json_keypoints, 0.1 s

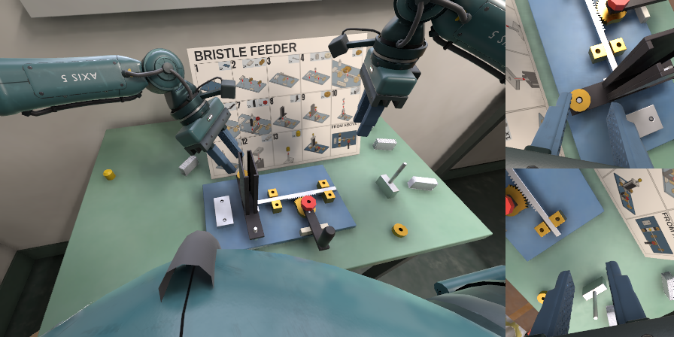R 400 -301 981, 0 0 -100, 94 -34 0, 32. L 422 -42 909, -28 -48 -83, -86 52 -1, 36. Base. Head -12 50. Camera 105 -16 1257, 63 -13 -77, -21 -98 0
{"right": {"points": [400.4, -300.8, 1101.4, 375.4, -291.8, 981.4, 424.5, -309.8, 981.3]}, "left": {"points": [455.7, 14.9, 1008.6, 398.2, -27.9, 908.4, 446.1, -56.7, 908.8]}, "base": [0.0, 0.0, 0.000], "head": [-0.210, 0.872]}

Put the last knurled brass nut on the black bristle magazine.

{"right": {"points": [400.3, -300.5, 1101.5, 375.4, -291.5, 981.5, 424.5, -309.5, 981.4]}, "left": {"points": [448.8, 54.4, 1035.3, 395.7, 18.9, 929.9, 443.5, -10.0, 930.3]}, "base": [-0.1, -0.1, 0.000]}
